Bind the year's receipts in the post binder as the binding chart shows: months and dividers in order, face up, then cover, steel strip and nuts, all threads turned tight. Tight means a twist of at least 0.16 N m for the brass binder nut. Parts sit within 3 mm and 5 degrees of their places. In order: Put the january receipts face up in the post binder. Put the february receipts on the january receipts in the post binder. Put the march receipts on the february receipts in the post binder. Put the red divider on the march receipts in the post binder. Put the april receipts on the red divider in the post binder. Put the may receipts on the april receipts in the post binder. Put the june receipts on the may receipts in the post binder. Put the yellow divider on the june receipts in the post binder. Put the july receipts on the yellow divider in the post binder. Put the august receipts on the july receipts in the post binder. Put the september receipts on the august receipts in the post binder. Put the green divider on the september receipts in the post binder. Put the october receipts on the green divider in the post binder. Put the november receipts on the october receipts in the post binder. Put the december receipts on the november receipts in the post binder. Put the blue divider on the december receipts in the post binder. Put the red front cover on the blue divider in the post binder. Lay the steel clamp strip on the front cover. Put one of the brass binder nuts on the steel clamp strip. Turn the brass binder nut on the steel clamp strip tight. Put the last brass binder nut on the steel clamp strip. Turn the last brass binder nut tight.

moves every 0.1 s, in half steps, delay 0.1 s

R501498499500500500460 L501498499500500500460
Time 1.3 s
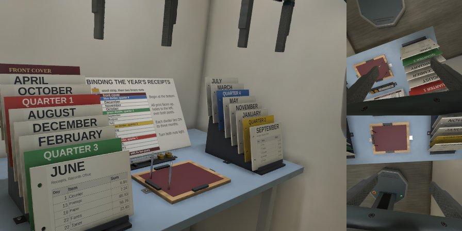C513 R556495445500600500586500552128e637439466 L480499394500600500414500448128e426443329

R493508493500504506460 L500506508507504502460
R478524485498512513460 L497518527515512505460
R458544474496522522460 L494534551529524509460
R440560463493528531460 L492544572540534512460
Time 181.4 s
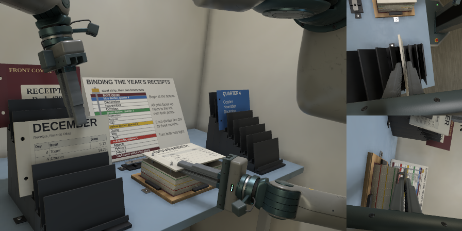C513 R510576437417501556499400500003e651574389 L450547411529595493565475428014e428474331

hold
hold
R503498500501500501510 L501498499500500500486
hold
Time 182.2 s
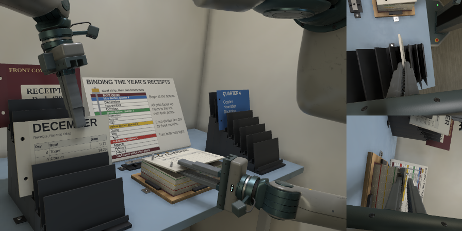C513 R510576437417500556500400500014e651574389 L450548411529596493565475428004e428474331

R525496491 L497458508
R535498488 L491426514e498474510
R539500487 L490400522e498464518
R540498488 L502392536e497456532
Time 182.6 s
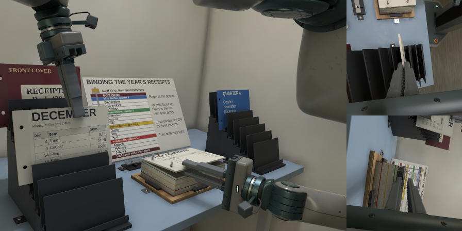C513 R514576436417501556499400500014e654573389 L448540412529595494565475428004e428472332

R537496488501500501500 L523400549e496462555
R528486489507500507500 L553430565e495474569
R516472491515500514500 L576460579e497482589
R507456493526500523500 L593486586e499486595
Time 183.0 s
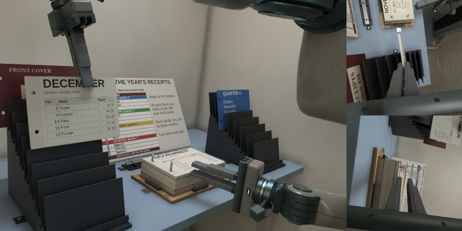C513 R520574434417496556503400497013e660573392 L455524423529596493565475428004e427465344

R505446490531500529500 L599494589
R505438488535500533500 L600494588
R505436485536498535500 L602494586
R508436485536498535500 L602494586
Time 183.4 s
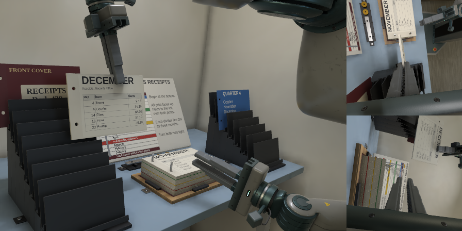C513 R520566432419475554517403481013e659575403 L469524437529596493565475428004e427464357

R508436485536498535500 L600496585
R506444486532498530500 L600500579493498493500e529500613
R506454489527498524500 L598508570487498485500e535508614
R506470492518500517500 L589514554477500478500e537522607
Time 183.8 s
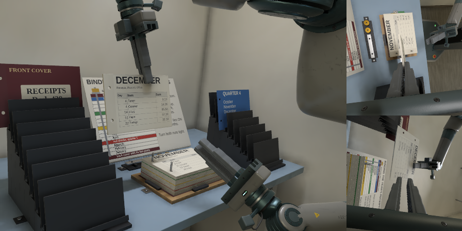C513 R521556430426450545535414462013e653577416 L486524451531595491565472429004e431463377

L581518540472500474500e537532596
L573518531469500471500e538542587
L569520526468500470500e538546581
R501498499 L568520525468500470500
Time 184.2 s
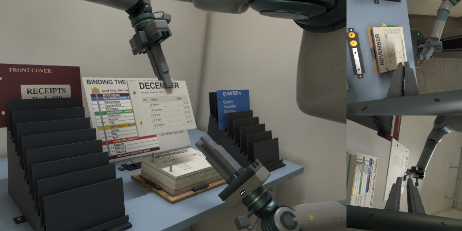C513 R521553429429444542539418458013e651577420 L499527458545586476559451436004e437467394

L568520525468500470500
L567518526468500470500
R500498500 L567516526468500470500
R491490505 L560514524472498474500
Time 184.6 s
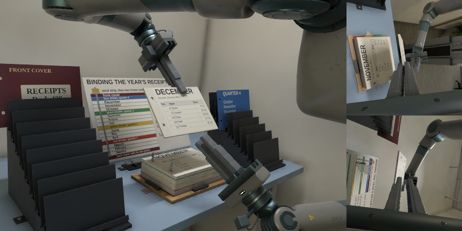C513 R521553429429444542539418458013e651577420 L510531463559570460548430448004e445476407

R479482513 L549512518477498480500
R471474518 L531506510486500488500
R468472518
R472474514
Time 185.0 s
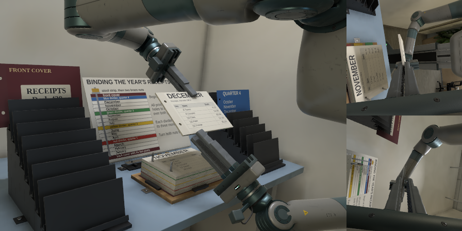C513 R517551432429444542539418458013e648578420 L517533466567557452539419457004e452484416

R478480512
R488488508
hold
R500496500 L503498500499500499500
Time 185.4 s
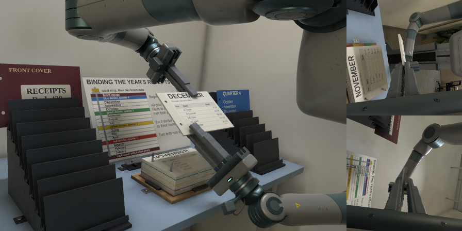C513 R514548434429444542539418458013e645578421 L518533466567557452539418457004e453485416

hold
hold
L501498499
R501498499500500500486
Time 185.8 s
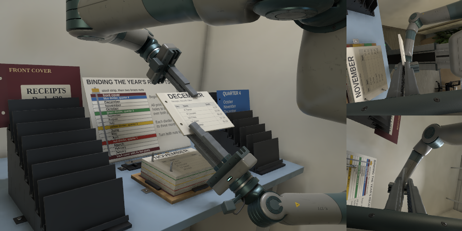C513 R514547434429444542539418458013e645578421 L518533466567556452538418458004e453485417

hold
hold
hold
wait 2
L501498499501500501510
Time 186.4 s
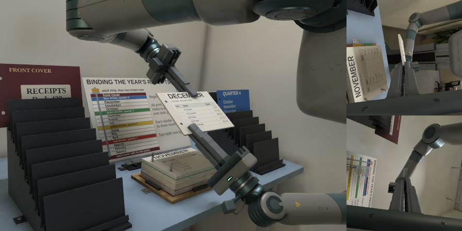C513 R514547434429444543539418458003e645578421 L518533466567556452538418458004e453485417

hold
hold
L501498499500500500500
L491488508
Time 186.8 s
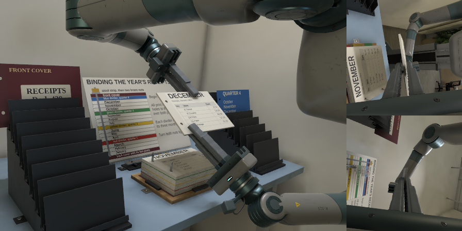C513 R514547434429444543539418458003e645578421 L518533466567557452539418458014e453485416

L473468530
R500506500497500497500 L461456543
R499516501491500490500 L462458542504498502500
R497532505481500482500 L476476516511496506500
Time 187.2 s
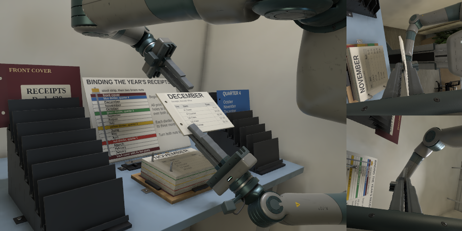C513 R513548434428445543538417459003e645578421 L513528472567556452539418458014e455483419

R494544508474500475500e528496435 L491500475522494513500
R493554507468500470500 L505518437532492517500
R493558507466500468500 L512530409537492518500
R493560507465500467500 L516534395539492519500e415486369
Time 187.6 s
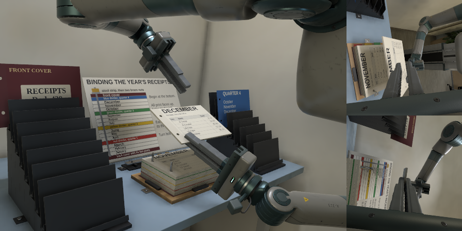C513 R512556436421464550525407473003e649577411 L511529467564567462546427449014e449479413

R494560508465500467500 L517536388537490518500e424488364
R495556507468500470500 L518536385536490519500e434486363
R498548504472502474500e483470370 L519536381534490517500
R500536503480502480500e481476407 L518530398530494513500
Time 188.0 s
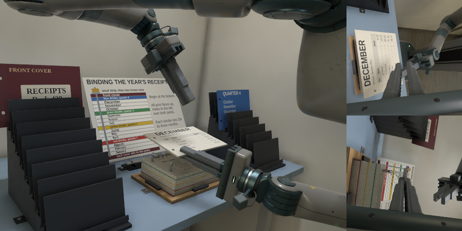C513 R510566437417491554507400493003e651575391 L514535449557580482557446438014e435477390

Re486486448 L514518434519496507500
R503506503496500496500
R504500502
hold
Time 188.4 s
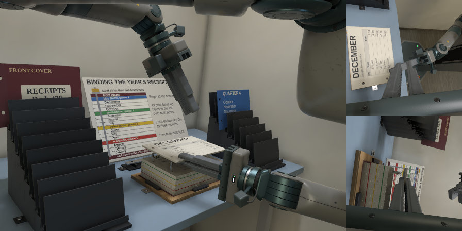C513 R510570437417500555500400500003e649572379 L515538438553584493561456434014e430476375

hold
hold
hold
L503498497
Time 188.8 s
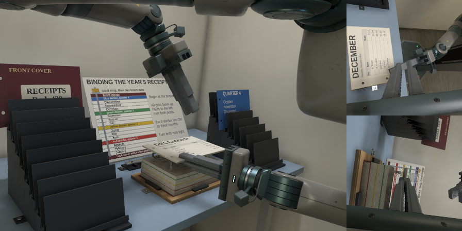C513 R510570437417500555500400500003e649572379 L515538438553584493561456434014e430476374

R500498500
L501500499
R501496499
hold
hold
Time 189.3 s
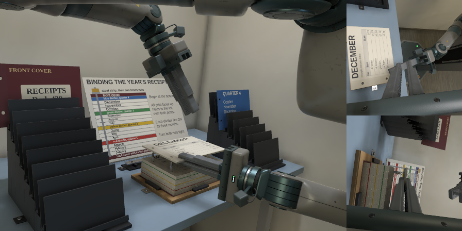C513 R510570437417500555500400500003e649572379 L515539438553584493561456434014e430476374

hold
R503500500
R504504499500502500500 L505496503
R504506499 L513490523503498500500
R504508499 L521482551507498499500
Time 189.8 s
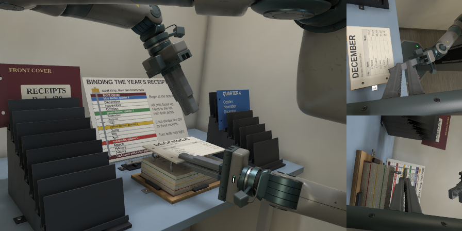C513 R510570437417500556500400500003e649572379 L515539438553584493561456434014e430476374

R503510500 L531476582511496498500
R503514500 L540470604516496497500
R503514500 L545466619517494495500
R503514500 L546466623517494495500
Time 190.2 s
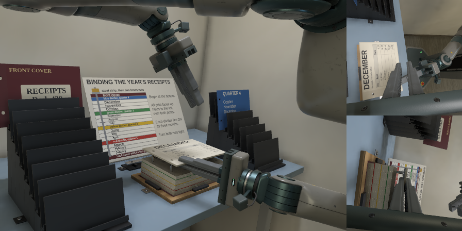C513 R510573437417500556500400500003e649572379 L520535452555584499561459432014e433476383

R501508499 L547466624517494495500
L547468624519494497500e540494580
L547470624519494497500e545488583
L548470626519494497500e548490581
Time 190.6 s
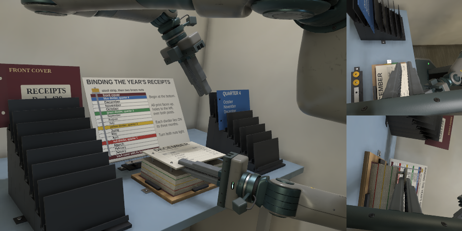C513 R510574437417500556500400500003e649572381 L528529474557582509562464430014e439476397

L548472626517494495500
L547474627517494495500
L546478626516494497500
L546480626516494497500
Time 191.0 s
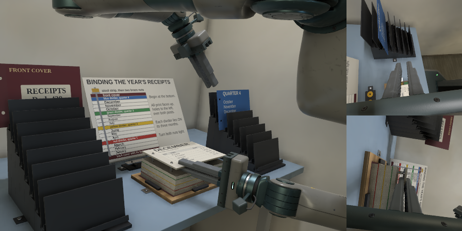C513 R510574437417500556500400500003e649572381 L536524498559579519563469429014e450475414

L546482626516494497500
L546484623516494497500
L539488610514494498500
L532492590
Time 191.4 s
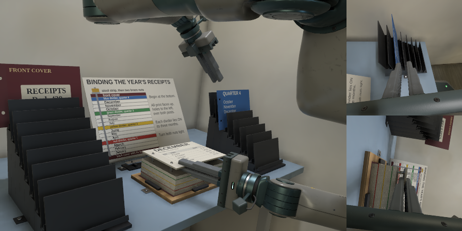C513 R510574437417500556500400500003e649572381 L543522517560576526565473428014e459476424

L521496556507496499500
hold
hold
hold
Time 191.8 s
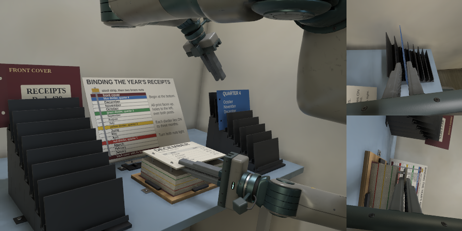C513 R511574437417500556500400500003e649572381 L546522526560575529566475429014e467477431

hold
hold
L503512495
L505526490
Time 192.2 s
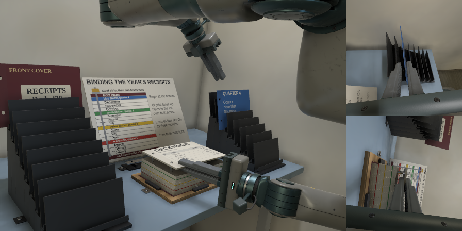C513 R511574437417500556500400500003e649572381 L546522526560574530566476429014e467477431

L506544486
L508552485
L511554485
L511550488
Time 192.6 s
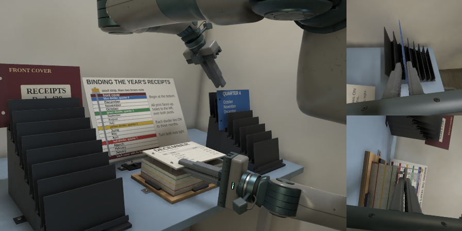C513 R511574437417500556500400500003e649572381 L547529524560574530566475429014e466480430

L509542489
L508534490
L505520493
hold
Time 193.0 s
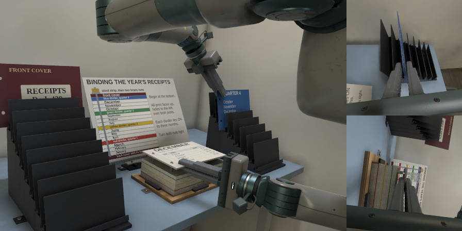C513 R511574437417500556500400500003e649572381 L548537523560574530566475429014e466486429

hold
hold
R501498499500500500510 L501498499501500501486
hold
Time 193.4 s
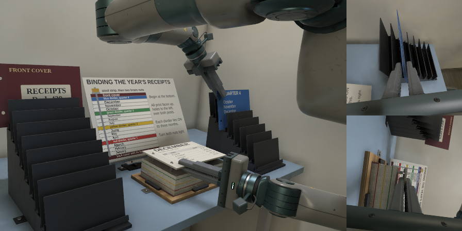C513 R511574437417500556500400500004e649572381 L548537523560574530566476429014e466486429

hold
hold
R507498496 L500488500
R517498492 L496472504
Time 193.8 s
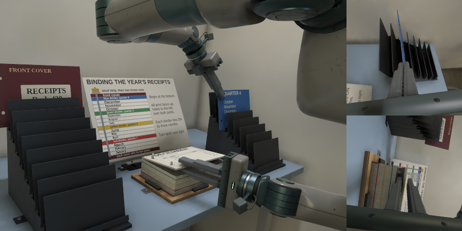C513 R511574437417501556500400501014e649572381 L548537523559575530566476429001e466486429

R529498490 L491444511
R535498488 L485414516
R537498488 L475396511500500500500
R539498487 L459392496
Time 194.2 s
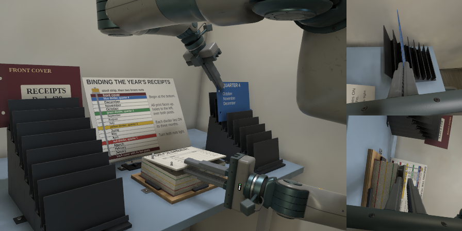C513 R515574436417501556500400501014e653572381 L546527525560575530566476428001e466481430

R533494489504500504500e525494504 L441416470e459450467
R520482490512500511500e525508552 L421446442
R508468490522500518500 L411474421
R502452490528500526500 L403490413
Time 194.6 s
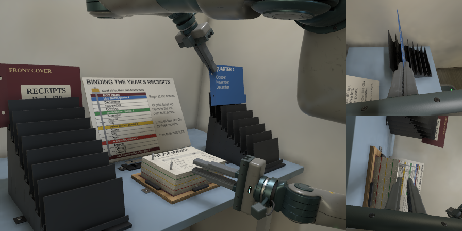C513 R520573434417496556503400497013e659571382 L536514519559575530566476429001e460473425

R501444489534500532500 L404496411
R504438486536498535500 L404496408
R507438483538498533500 L406496407
R507438483538498533500 L406496407
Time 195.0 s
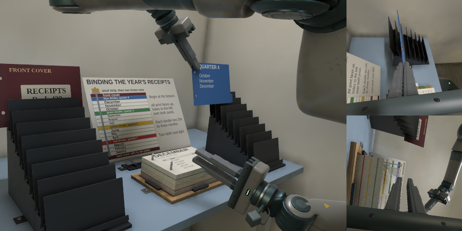C513 R520564432420471553520405478013e659575402 L519513504559575530566476429001e446473409

R507444483535498530500 L412502405496502496500
R506452486530498527500 L426512400488502489500
R505466490522498521500 L447524399478500482500
R505480493 L469534402473500476500e475536434
